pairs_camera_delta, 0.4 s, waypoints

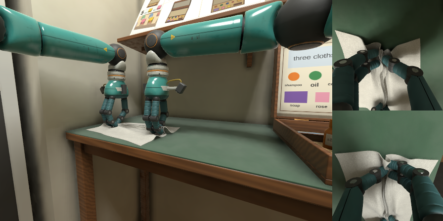R -23 54 395, 0 99 10, -44 9 -89, 0, tips 0 -8 143, 12 6 144, -12 7 145. L -173 42 492, 0 99 10, 52 -9 85, 4, tips 0 -2 143, 12 -24 145, -12 -22 146. Base. Head 0 7. Camera 116, 0 -99 -12

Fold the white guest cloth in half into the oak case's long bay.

R: position x=+0 y=+1 z=+1 thumb thumb_x=+0 thumb_y=+11 thumb_z=-5 index index_x=+0 index_y=-8 index_z=-4 middle middle_x=+0 middle_y=-8 middle_z=-4 | L: position x=+0 y=+0 z=+0 grip=+2 thumb thumb_x=+0 thumb_y=+1 thumb_z=+2 index index_x=+0 index_y=-1 index_z=+1 middle middle_x=+0 middle_y=-1 middle_z=+1 | base forward=+0 left=+0 turn_left=+0.0 | head pan=-0.1 tilt=+0.1
